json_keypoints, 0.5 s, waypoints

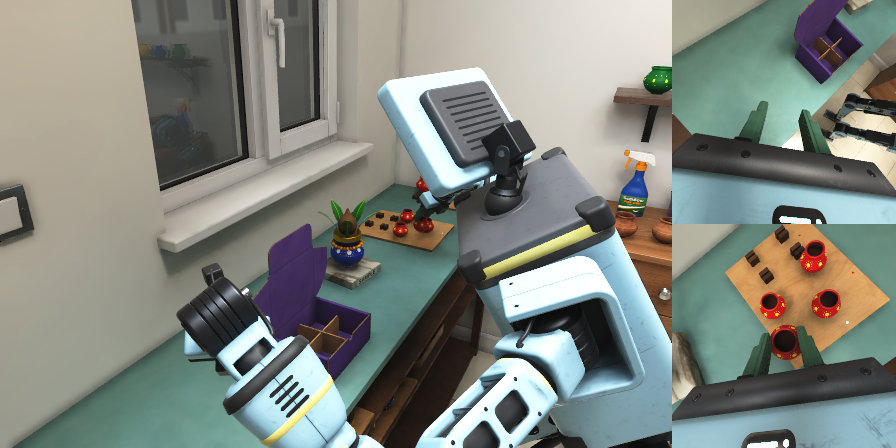R 294 -630 112, 42 -42 -80, -71 -70 0, 36. L 550 340 262, 19 -62 -76, -96 -29 0, 44. Base. Camera 282 919 752, 18 -90 -40, -98 -19 0
{"right": {"points": [244.0, -578.7, 208.7, 314.0, -610.1, 112.3, 274.5, -649.1, 112.3]}, "left": {"points": [526.9, 413.6, 353.8, 519.2, 330.1, 262.1, 580.8, 349.0, 262.4]}, "base": [0.0, 0.0, 0.000]}

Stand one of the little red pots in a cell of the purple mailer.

{"right": {"points": [301.3, -478.2, 345.8, 371.1, -492.9, 247.1, 350.3, -529.5, 246.8]}, "left": {"points": [527.0, 413.7, 353.5, 519.4, 330.2, 261.8, 580.9, 349.1, 262.1]}, "base": [-0.1, 0.0, 0.000]}
